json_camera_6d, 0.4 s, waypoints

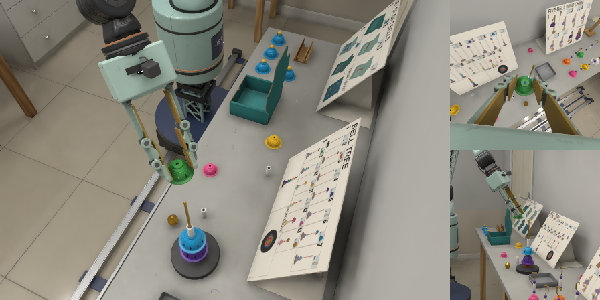R -101 27 736, 32 88 35, -85 43 -30, 47. Base. Camera 935, -1 -60 -80
{"arm": {"position": [-0.101, 0.027, 0.736], "rotation": [0.419, 0.199, -0.886, -0.848, 0.434, -0.303], "gripper": 0.047}, "base": [0.000, 0.000, 0.000]}

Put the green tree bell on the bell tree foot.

{"arm": {"position": [-0.107, 0.042, 0.702], "rotation": [0.376, 0.198, -0.905, -0.877, 0.390, -0.280], "gripper": 0.033}, "base": [0.000, 0.000, 0.000]}
